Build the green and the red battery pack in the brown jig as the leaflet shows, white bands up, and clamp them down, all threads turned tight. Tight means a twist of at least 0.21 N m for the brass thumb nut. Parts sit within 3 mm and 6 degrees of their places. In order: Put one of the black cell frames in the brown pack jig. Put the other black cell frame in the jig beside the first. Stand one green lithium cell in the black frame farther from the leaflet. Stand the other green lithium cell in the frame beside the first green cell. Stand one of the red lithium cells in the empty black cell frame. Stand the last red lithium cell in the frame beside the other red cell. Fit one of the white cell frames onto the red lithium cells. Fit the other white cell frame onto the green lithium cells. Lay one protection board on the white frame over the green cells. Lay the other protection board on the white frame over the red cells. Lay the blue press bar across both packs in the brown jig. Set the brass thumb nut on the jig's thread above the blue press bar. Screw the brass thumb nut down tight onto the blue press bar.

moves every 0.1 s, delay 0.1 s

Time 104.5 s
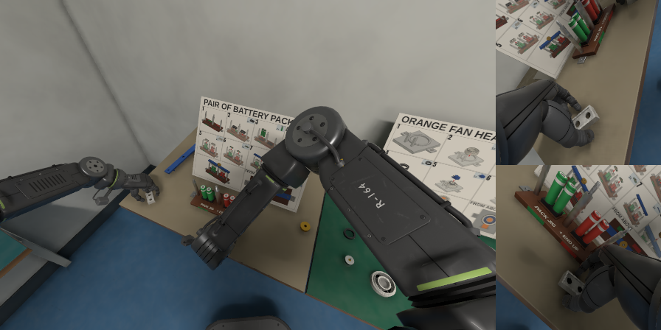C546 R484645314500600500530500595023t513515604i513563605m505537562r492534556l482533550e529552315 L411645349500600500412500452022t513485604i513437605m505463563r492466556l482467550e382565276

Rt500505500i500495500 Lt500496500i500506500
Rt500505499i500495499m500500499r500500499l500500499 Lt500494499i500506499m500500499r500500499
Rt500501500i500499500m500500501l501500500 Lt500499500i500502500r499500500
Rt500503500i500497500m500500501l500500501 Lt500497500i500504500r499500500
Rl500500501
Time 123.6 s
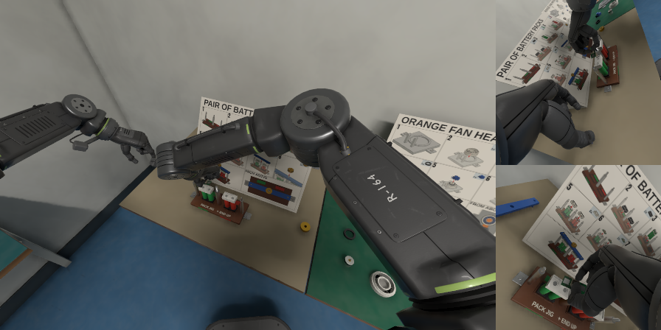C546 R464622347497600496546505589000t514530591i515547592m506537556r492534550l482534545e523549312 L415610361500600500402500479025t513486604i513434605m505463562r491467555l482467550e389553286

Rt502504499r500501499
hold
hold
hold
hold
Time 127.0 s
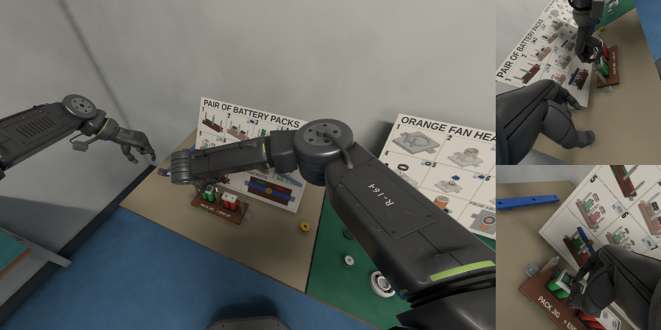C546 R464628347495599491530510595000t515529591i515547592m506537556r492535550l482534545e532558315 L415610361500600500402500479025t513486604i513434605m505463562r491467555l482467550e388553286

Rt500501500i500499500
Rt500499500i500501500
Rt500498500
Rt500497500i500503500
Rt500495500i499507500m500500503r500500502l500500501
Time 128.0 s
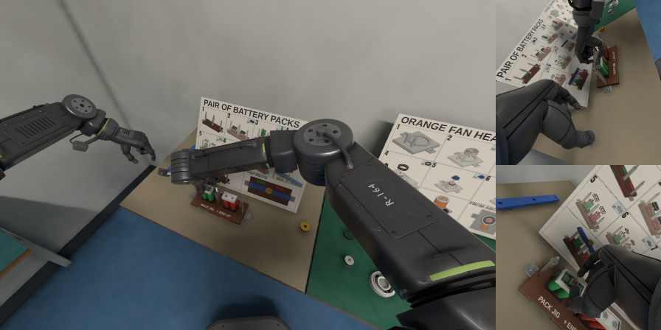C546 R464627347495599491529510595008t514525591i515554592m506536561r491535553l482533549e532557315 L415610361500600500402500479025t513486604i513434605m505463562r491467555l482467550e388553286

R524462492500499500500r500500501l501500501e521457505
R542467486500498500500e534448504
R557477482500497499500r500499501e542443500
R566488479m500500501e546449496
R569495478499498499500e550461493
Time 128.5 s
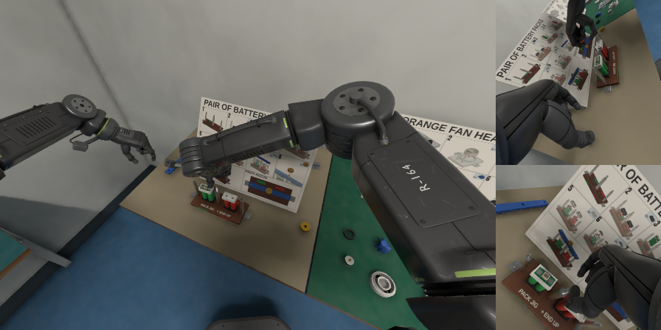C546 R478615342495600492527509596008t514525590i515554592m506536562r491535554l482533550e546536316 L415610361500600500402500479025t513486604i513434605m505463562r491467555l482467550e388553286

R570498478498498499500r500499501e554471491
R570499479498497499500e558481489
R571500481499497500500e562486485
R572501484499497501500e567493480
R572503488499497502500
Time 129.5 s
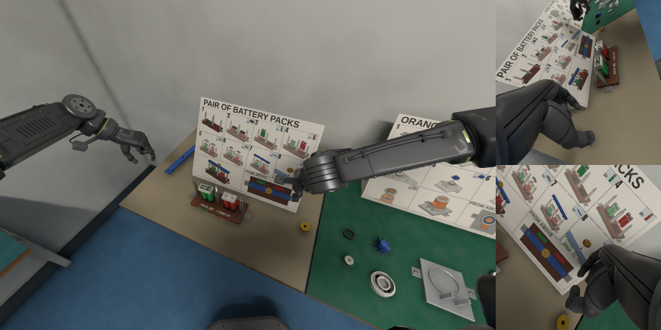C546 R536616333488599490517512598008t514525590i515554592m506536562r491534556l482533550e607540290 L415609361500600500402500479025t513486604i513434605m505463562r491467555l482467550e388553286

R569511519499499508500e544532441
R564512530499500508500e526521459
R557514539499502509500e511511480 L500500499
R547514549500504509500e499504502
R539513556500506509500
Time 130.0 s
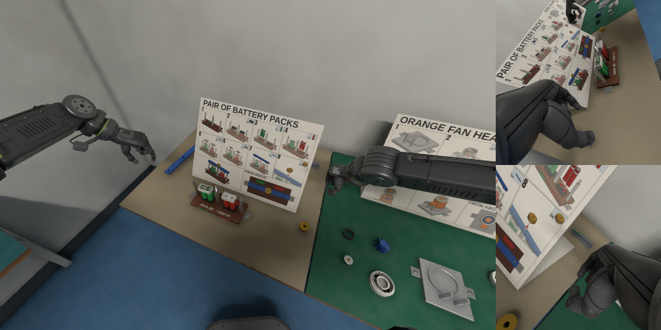C546 R563622344476596487514517597008t514525590i515554592m506536562r491534556l482533550e618549274 L415609361500600500402500479025t513486604i513434605m505463562r491467555l482467550e388553287

R530512562500507509500
R525512565500508509500
R522512566501509509500
R518513566501509508500
R506514565501508507500
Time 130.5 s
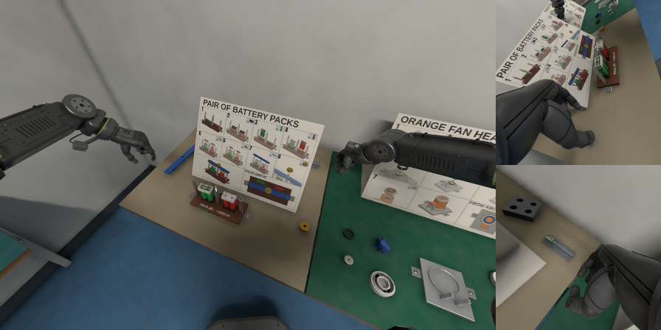C546 R576627370461592489522521595008t514525590i515554592m506536562r491534556l482533550e609553289 L415609361500600500402500479025t513486604i513434605m505463562r491467555l482467550e388553286

R489515561501507505500
R465515549e445523544
R448514536e447516537
R445516523e453513529
R454517514
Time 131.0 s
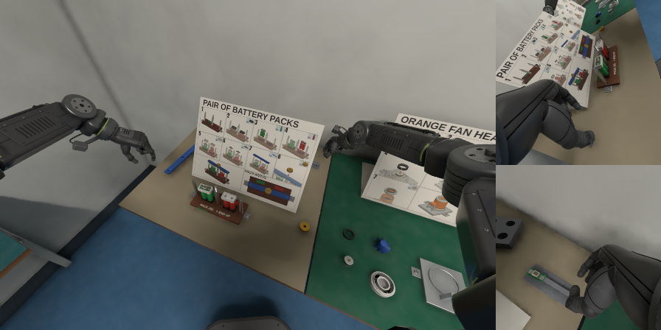C546 R570633391455589492527522594008t514525590i515554592m506536562r491534556l482533550e593561303 L415609361500600500402500479025t513486604i513434605m505463562r491467555l482467550e387553286

R470513506501500499500
R485507502
hold
hold
hold
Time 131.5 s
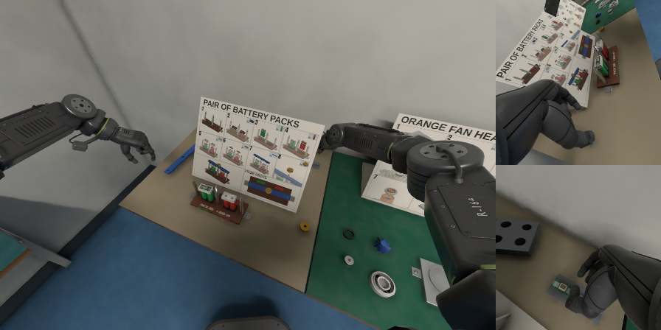C546 R558638395456590493528521594008t514525590i515554592m506536562r491534556l482533550e584564308 L415609361500600500402500479025t513486604i513434605m505463562r491467555l482467550e388553286

hold
hold
hold
R498498498
hold
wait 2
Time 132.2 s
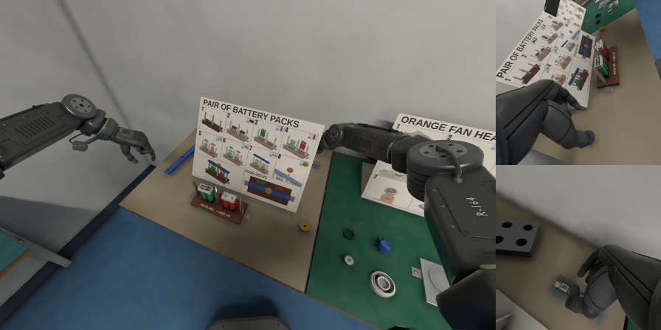C546 R557638395456590493528521594008t514525590i515554592m506536562r491534556l482533550e583564308 L415609361500600500402500479025t513486604i513434605m505463562r491467555l482467550e388553286

R496506497502500499500
R493513497504500498500
R491519497505501497500
R491518497505501498500
R493512498
hold
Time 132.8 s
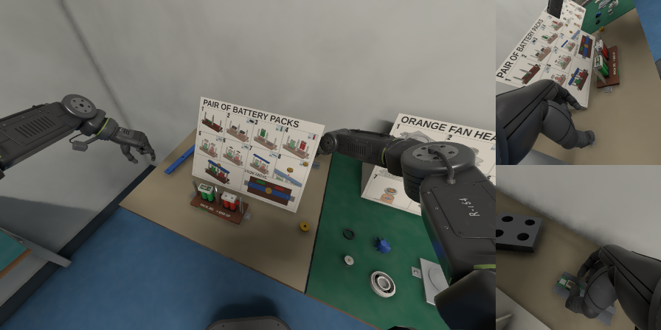C546 R555644395458591498529515595008t514525590i515554592m506536562r491534556l482533550e582566308 L415609361500600500402500479025t513486604i513434605m505463562r491467555l482467550e388553286

hold
Rt500502500i500497500
Rt500504500i501495500
Ri501495500
Rt500503500i501495500
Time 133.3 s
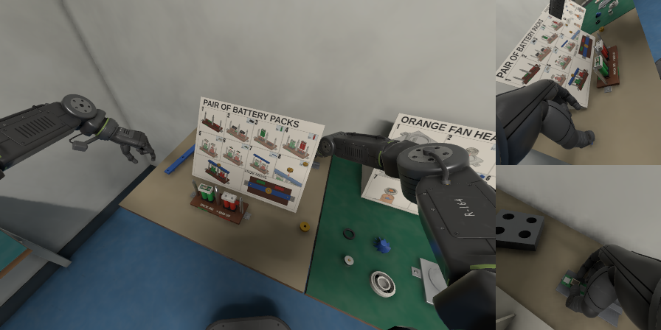C546 R554645395459591499529515595005t514527590i515552592m506536562r491534556l482533550e581567309 L415609361500600500402500479025t513486604i513434605m505463562r491467555l482467550e388553286

Ri500495500
Rt500502500i500495499
Rt500498500i500499499
Rt501502499i501497498m500500499r500500499l500500499
R502497498t501503498m500500497r500500497l500500498
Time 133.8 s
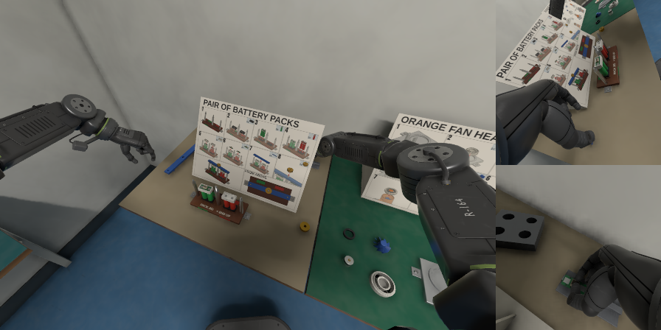C546 R554645395459591499529515595001t514528591i516546592m506536562r491534556l482533550e581567309 L415609361500600500402500479025t513486604i513434605m505463562r491467555l482467550e388553286

R509487497i500496499
R519475496500499500500m500500497r500500497l500500498
R536471493500499501500m500500497l500500498
R549473488500498502500r500501498
R550476476500498501500i501497498m500500498l501501498e541486474
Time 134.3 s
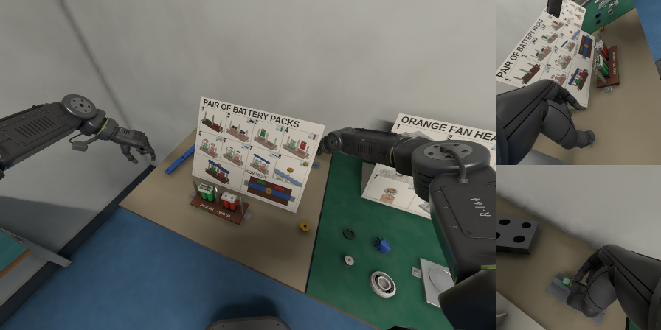C546 R562638394458591498528515595000t515528590i516545592m506537558r491533552l482533547e590562305 L415609361500600500402500479025t513486604i513434605m505463562r491467555l482467550e388553286

R541477462500497500500e545478470
R522478448500496498500e546470464
R505481438500496498500e544472459
R493482433499496497500e539480456
R487483433499496497500
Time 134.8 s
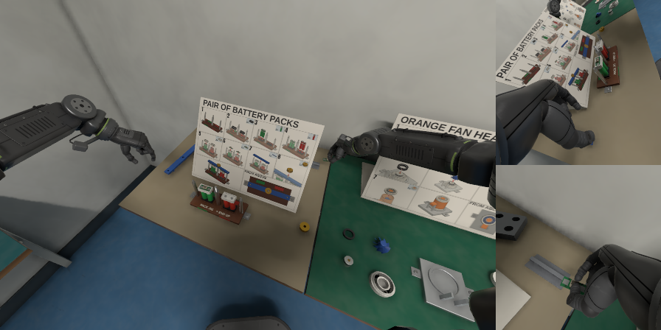C546 R574629376460592498525513596000t515528590i516545592m506537556r492534551l482534545e609552288 L415609361500600500402500479025t513486604i513434605m505463562r491467555l482467550e387553286

R482483435499497496500
R476483437500498496500
R468481441500499496500
R461481446500501496500
R453480454499503495500
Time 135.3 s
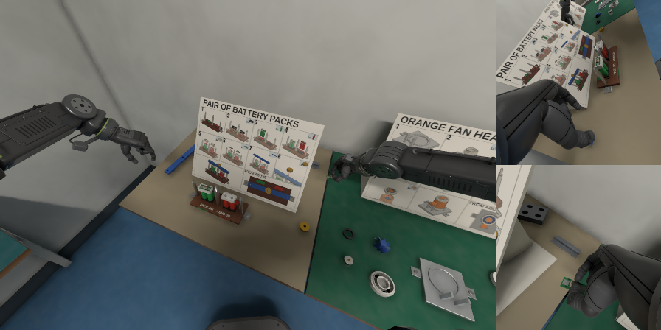C546 R565622350466594497523511597000t515528590i516545592m506537556r492534551l482534545e619551272 L415609361500600500402500479025t513486604i513434605m505463562r491467555l482467550e388553286

R446481460499505495500
R441482467499506495500e482491534
R438483472500506496500e471486547
R436484478500507496500e458483558
R434486483500507496500e449484562
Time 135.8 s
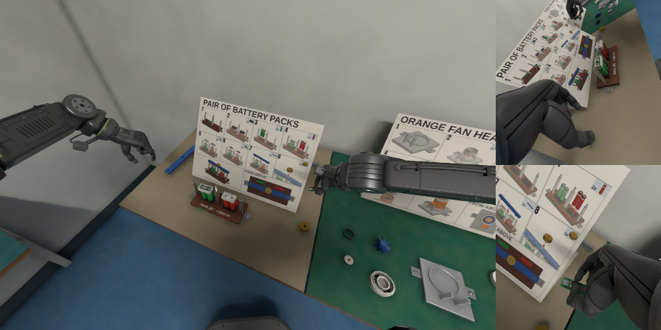C546 R542614335473596499531510595000t515528590i516545592m506537556r492534551l482534545e612547286 L415609361500600500402500479025t513486604i513434605m505463562r491467555l482467550e388553286

R432490488499506496500e434477564
R432494493499505497500e421468559
R432498499500505497500e412463551
R433501504500504497500e408461538
R433503508500504498500e406465526
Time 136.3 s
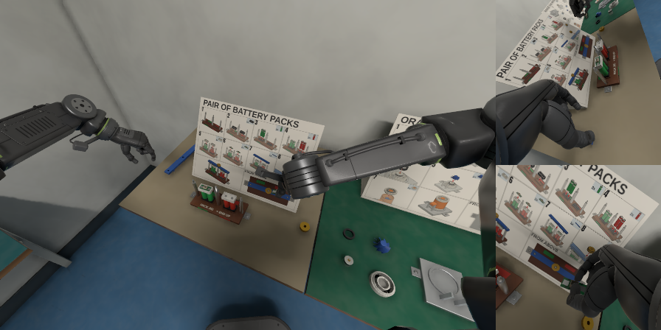C546 R517611332477597500539509591000t515528590i516545592m506537556r492534551l482534545e587537306 L415610361500600500402500479025t513486604i513434605m505463562r491467555l482467550e388553286

R435505510500503498500e411477516
R437510511500503498500e420495511
R442518511500503499500
R458527508
R476533504500501500500
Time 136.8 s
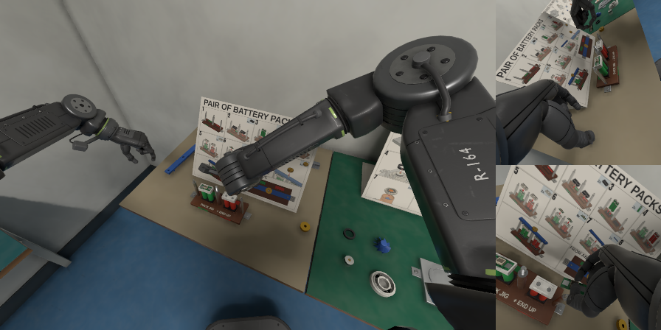C546 R487616337482598501545507589000t515528590i516545592m506537556r492534551l482534545e547532315 L415609361500600500402500479025t513486604i513434605m505463562r491467555l482467550e388553286

R491525501
R498514499
hold
hold
hold
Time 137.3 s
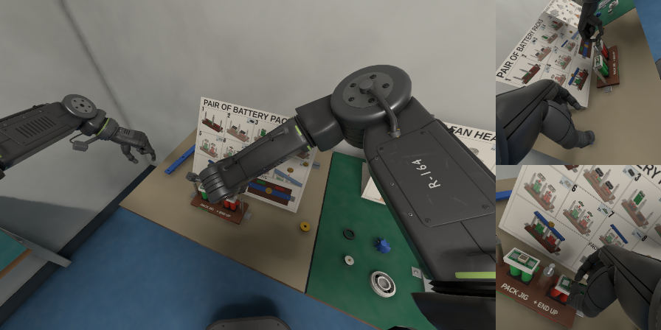C546 R483624338482598501546507589000t515528590i516545592m506537556r492534551l482534545e543538316 L415609361500600500402500479025t513486604i513434605m505463562r491467555l482467550e388553286

Rt500503499i500496497r500501499
hold
hold
R503500500
hold
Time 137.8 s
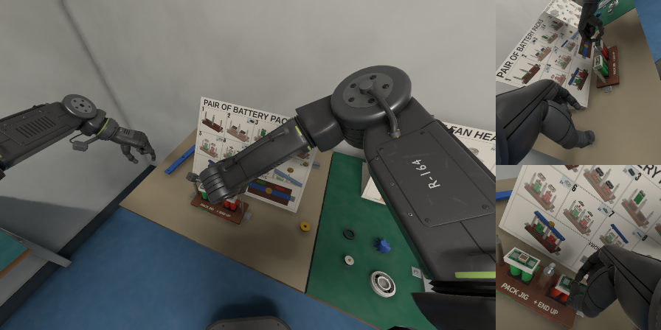C546 R483624338482598501546507589001t515527591i516545591m506537556r492535550l482534545e544538316 L415609361500600500402500479025t513486604i513434605m505463562r491467555l482467550e388553286

hold
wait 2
R501500500499499501500
R501501501496497503500
R501501502493496505500
R502500502491495506500t500504498i500498499e521509502
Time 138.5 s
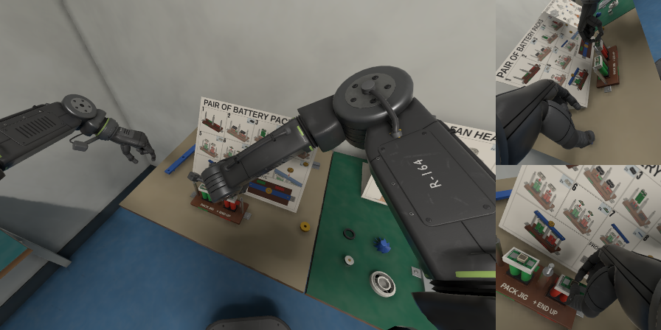C546 R483625339480598498544510589001t515527591i516545591m506537556r492535550l482534545e546538316 L415609361500600500402500479025t513486604i513434605m505463562r491467555l482467550e388553286

R502500501493496505500e521512502
R502501501496497503500
R501502500
R500503499
R500504499500500501500
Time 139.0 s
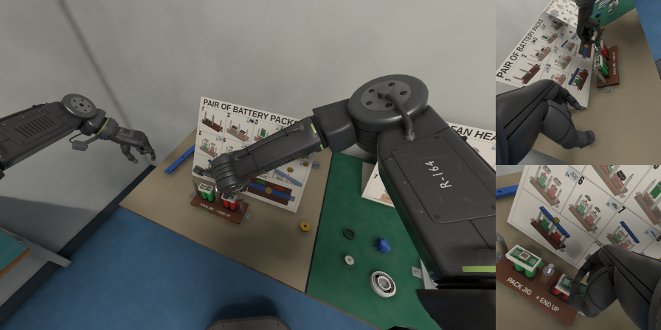C546 R483625339475596490539520590001t514528591i516545591m506537556r492535550l482534545e551541317 L415609361500600500402500479025t513486604i513434605m505463562r491467555l482467550e388553286

R500504499
R501504499
R503503499
R503503498
R503502498
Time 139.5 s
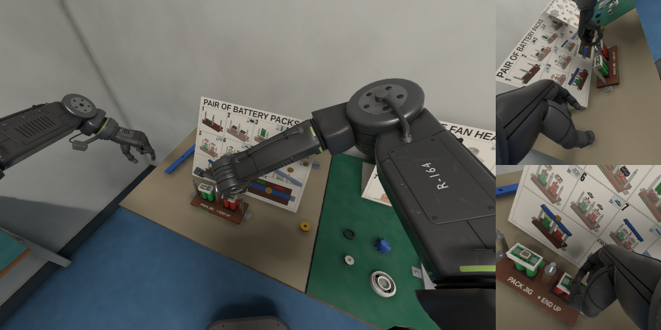C546 R483627339475596490539520590001t514528591i516545591m506537556r492535550l482534545e551543317 L415609361500600500402500479025t513486604i513434605m505463562r491467555l482467550e388553286

R502501498
hold
R501500499
hold
hold
